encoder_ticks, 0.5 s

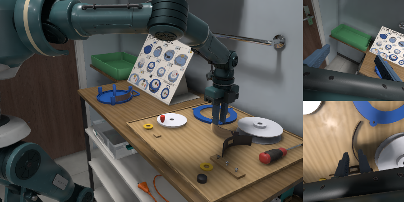R joints 42 97 -73 76 -77 62 -71, 281 -663 70, 0 -1 -100, 75 -66 1, 22. L joints 30 82 -2 137 -111 56 36, 450 265 417, 87 -32 -38, -34 -94 -1, 110. Torso joints 383. Base. Camera -541 -697 459, 88 30 -38, 32 -95 0
2531,3148,1216,2914,1172,2750,1236,22,2386,2977,2024,3608,781,2688,2458,110,383,0,0,2048

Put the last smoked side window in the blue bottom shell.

2507,3111,1192,2885,1179,2701,1237,13,2384,2978,2026,3608,782,2687,2458,110,383,0,0,2048
